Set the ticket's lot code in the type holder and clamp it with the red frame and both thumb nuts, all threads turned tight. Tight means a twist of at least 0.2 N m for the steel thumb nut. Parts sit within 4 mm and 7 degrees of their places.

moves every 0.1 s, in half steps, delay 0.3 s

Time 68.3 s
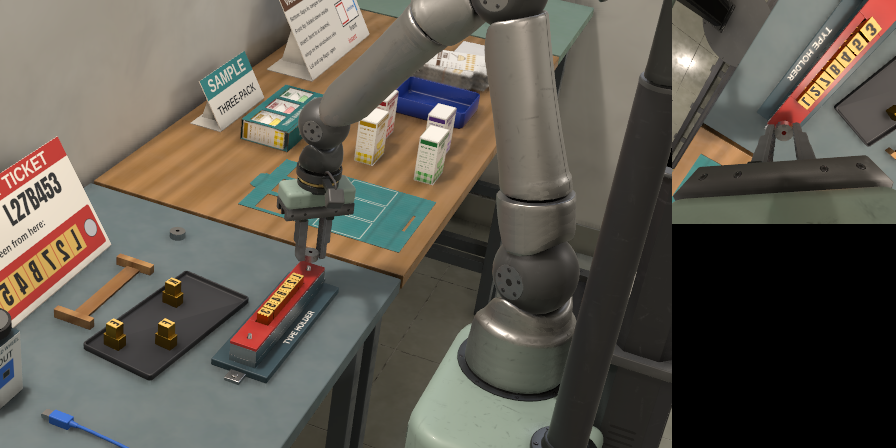C531 R511738621500600500407500464024e563612591

hold
hold
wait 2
R500504500
R498506500
R498508500
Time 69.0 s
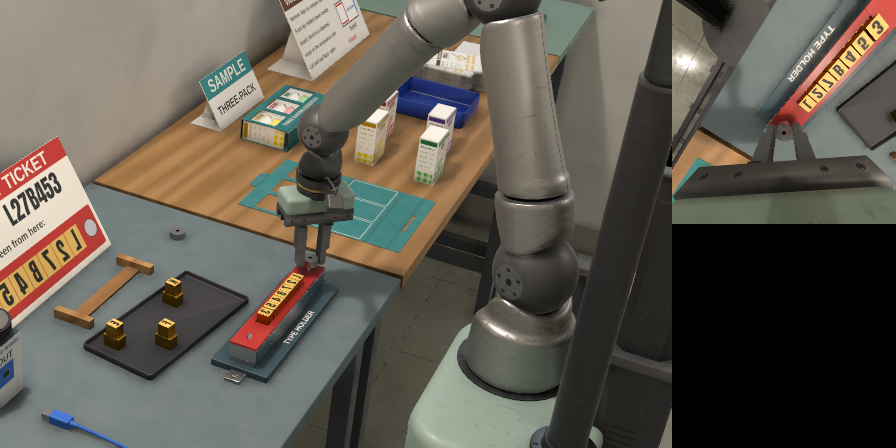C531 R511740621500600500407500464024e562613592

R500506500
R500504500
hold
hold
R500502500500542500500
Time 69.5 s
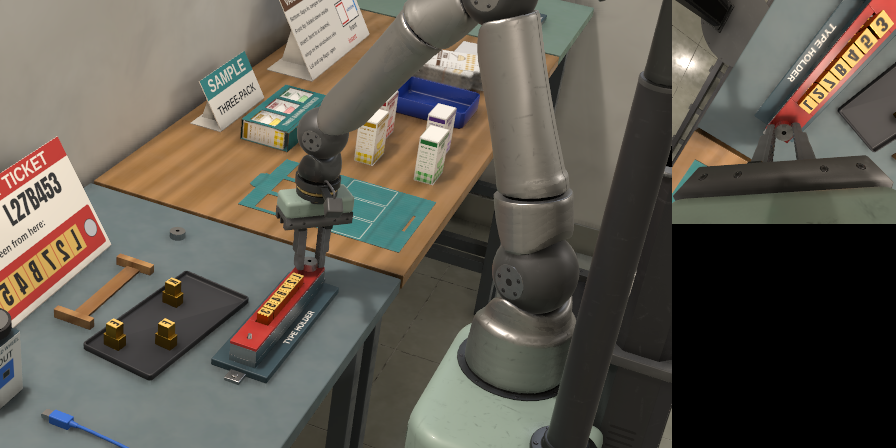C531 R510742621500600500407500464024e561613593

R500502500500586500500
R500502500500602500500
R500502500500602500500
R500502500500604500500
R500502500500604500500
R500502500500604500500
